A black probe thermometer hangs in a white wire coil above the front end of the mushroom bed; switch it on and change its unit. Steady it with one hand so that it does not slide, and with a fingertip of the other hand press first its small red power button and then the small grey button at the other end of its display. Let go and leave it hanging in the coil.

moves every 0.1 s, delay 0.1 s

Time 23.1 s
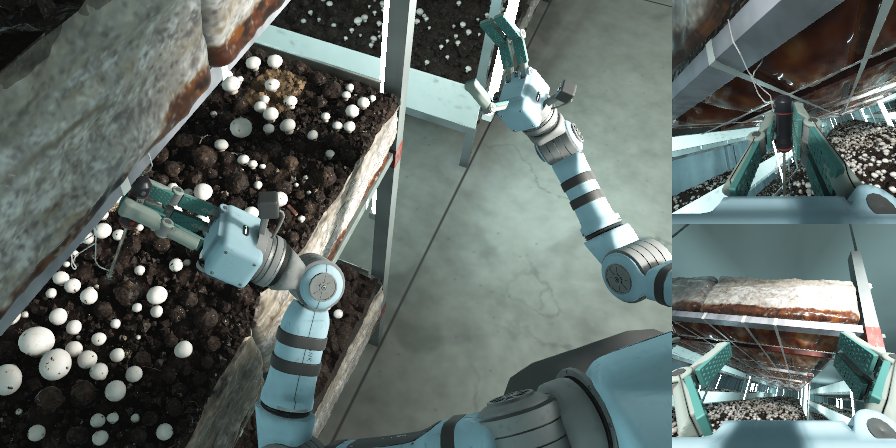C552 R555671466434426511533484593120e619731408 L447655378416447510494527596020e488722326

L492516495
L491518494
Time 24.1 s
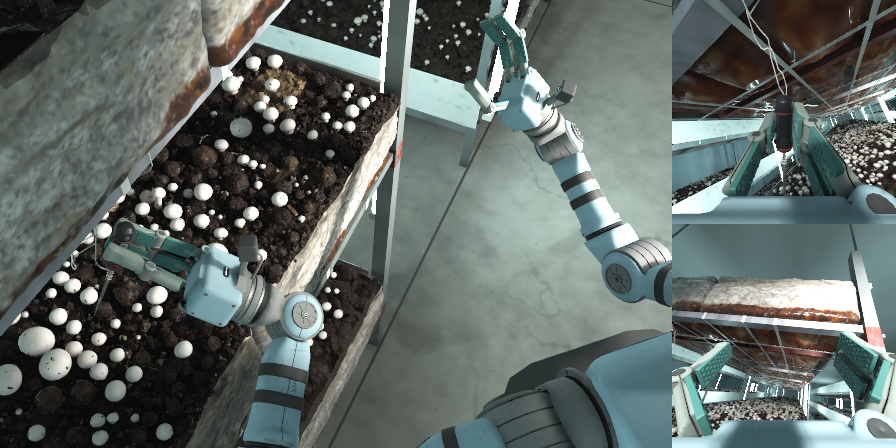C552 R555671466434426511533484593120e619731408 L440670374416447510494527596020e486714310

L500501499
hold
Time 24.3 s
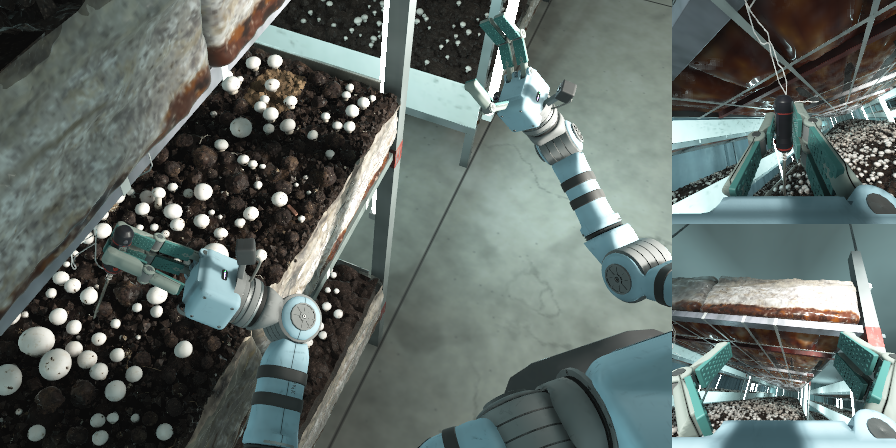C552 R555671466434426511533484593120e619731408 L439670374416447510494527596020e486714309

hold
L501500499500500500518
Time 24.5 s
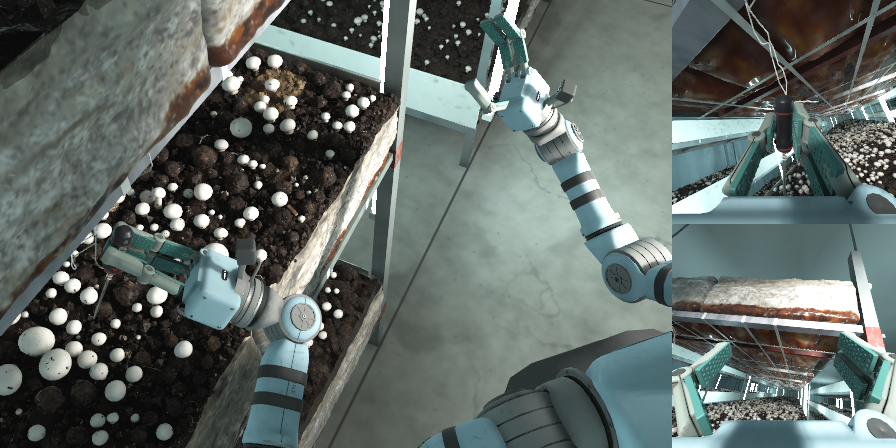C552 R556671466434426511533484593120e619731408 L439670374416447510494527596020e486714309

hold
hold
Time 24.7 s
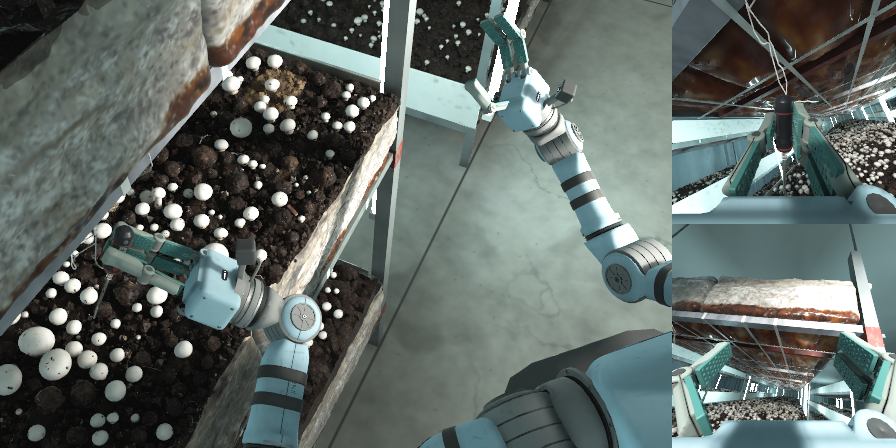C552 R555671466434426511533484593120e619731408 L439671374416447510494527596024e486714309

hold
L505502500500500500532
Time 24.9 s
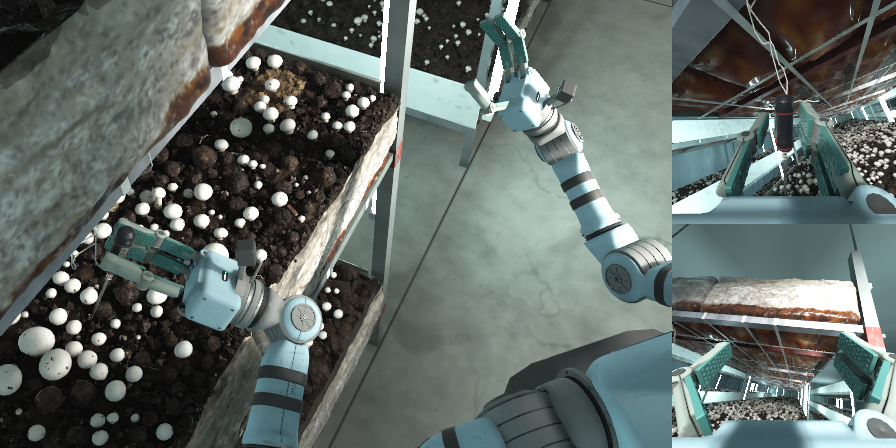C552 R555671466434426511533484593120e619731408 L439671373416447510494527596038e486714309

L513507498500499500500
L523514495501498501540
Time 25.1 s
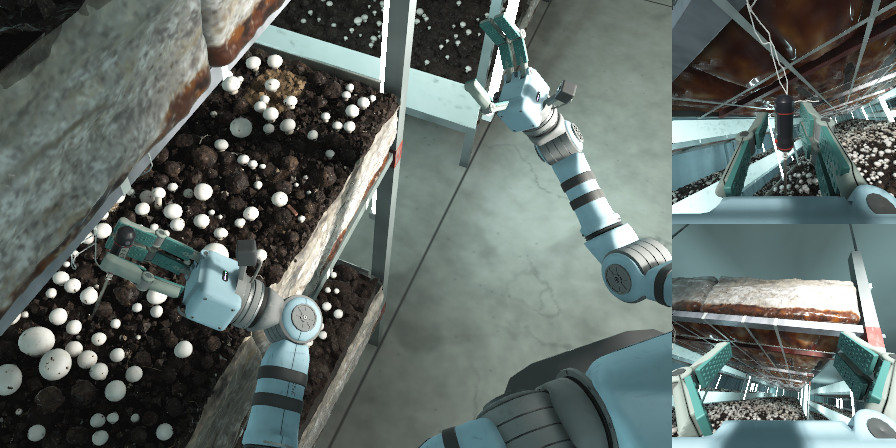C552 R555671466434426511533484593120e619731408 L440671373416447510494527596046e486714309

L532519491502497501540
L539521485503496502538
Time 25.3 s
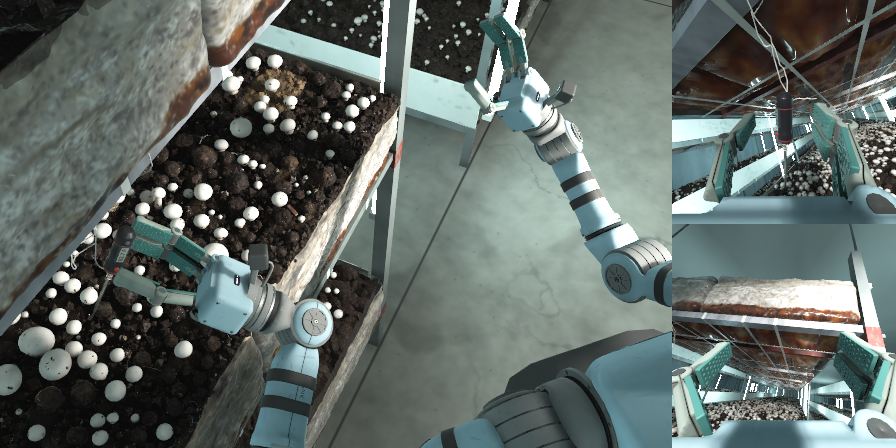C552 R555671466434426511533484593120e619731408 L444674373416447509493527596082e488718309

L540519478504494502500
L534515476504494502500
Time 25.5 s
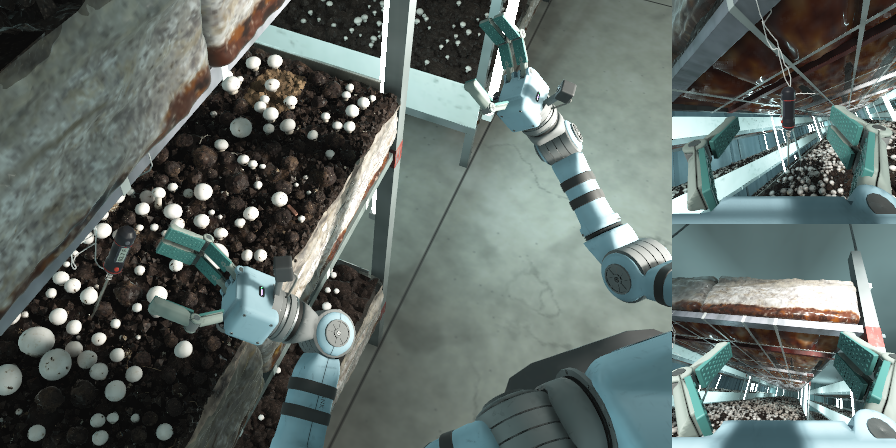C552 R555671466434426511533484593120e619731408 L452678370416446506491525596114e492727310

L525510479504494502500
L516506486503496502500
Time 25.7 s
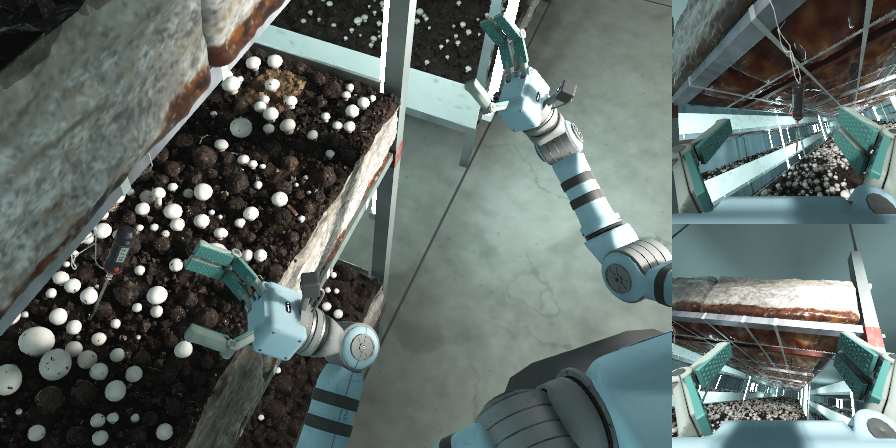C552 R556671466434426511533484593120e619731408 L460681365416445502487523597120e497734309

L506503494
hold
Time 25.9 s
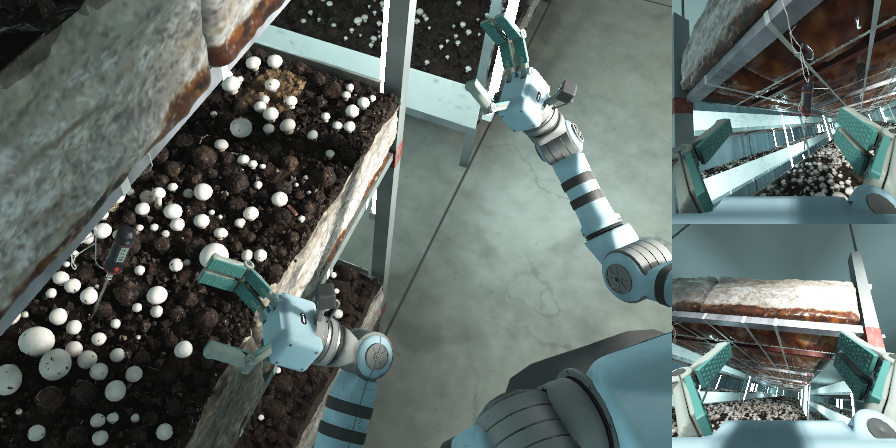C552 R556671466434426511533484593120e619731408 L464683362417445498484520597120e500738309

L500500500
hold
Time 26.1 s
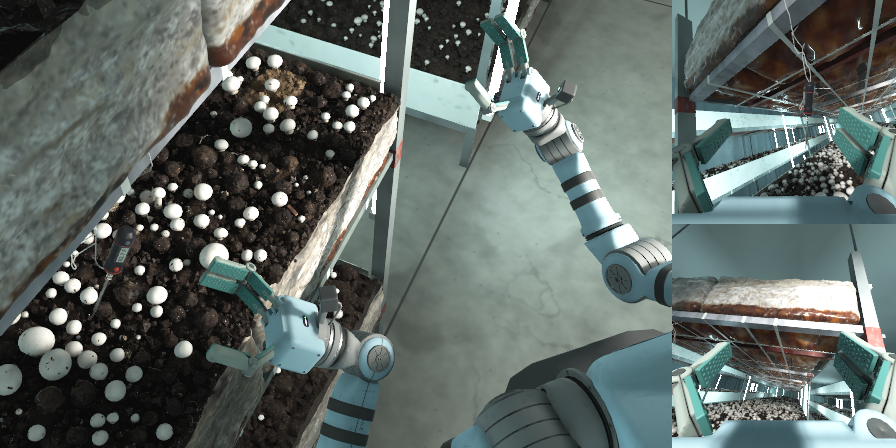C552 R556671466434426511533484593120e619731408 L464683362417444498484520597120e501738309

hold
hold
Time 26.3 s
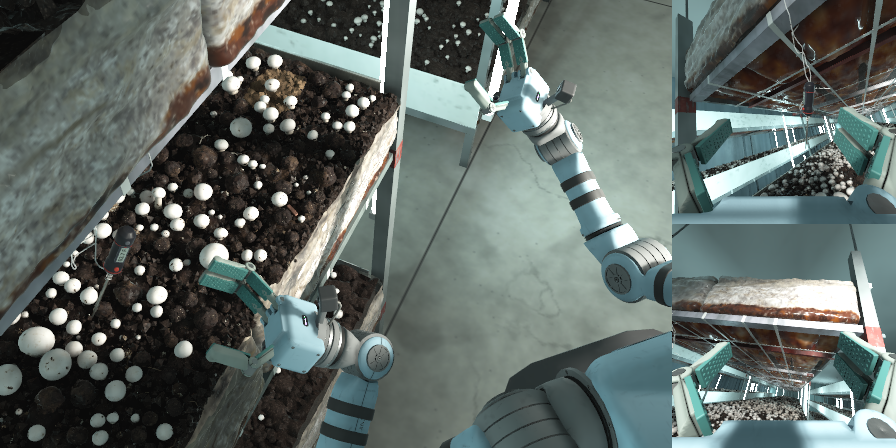C552 R555671466434426511533484593120e619731408 L464683362417444497483520597120e501738309

hold
hold
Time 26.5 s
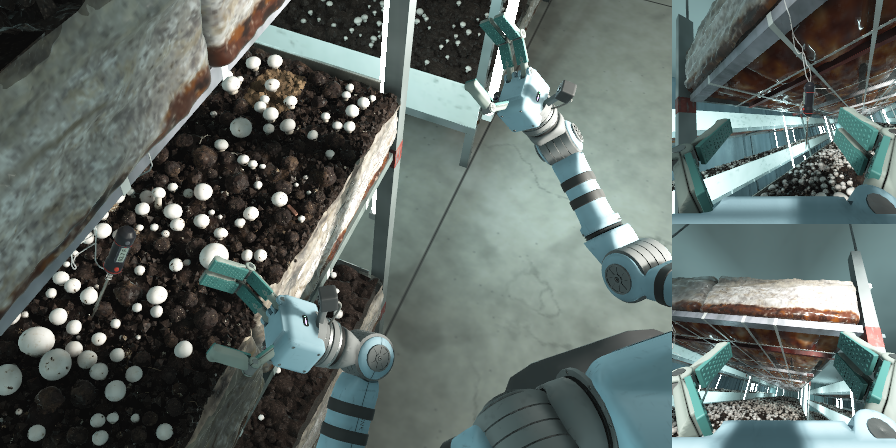C552 R556671466434426511533484593120e619731408 L464683362417444497483520597120e501738309

hold
hold
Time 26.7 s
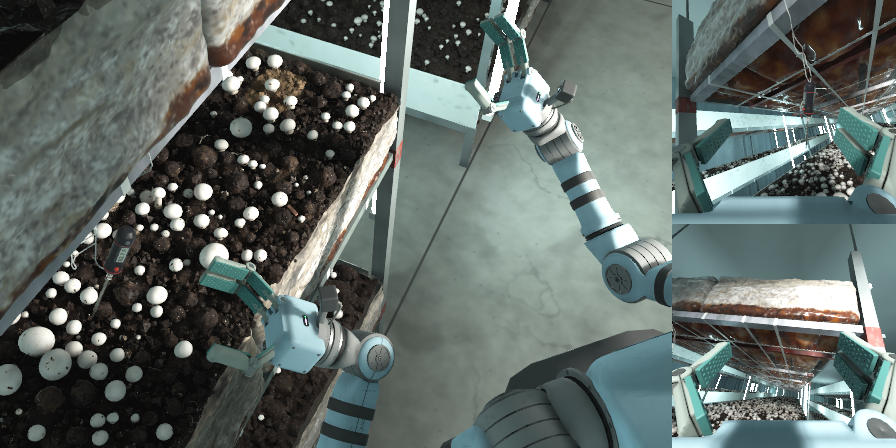C552 R556671466434426511533484593120e619731408 L464683362417444497483520597120e501738309

hold
hold
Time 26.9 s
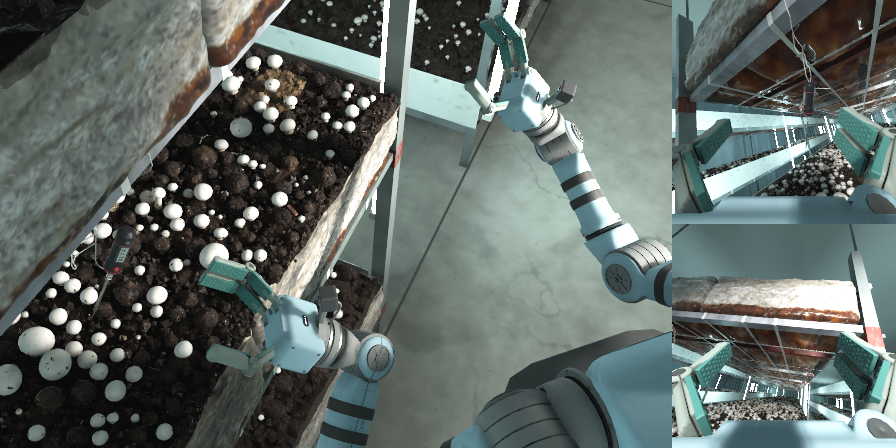C552 R555671466434426511533484593120e619731408 L464683362417444497483520597120e501738309

done
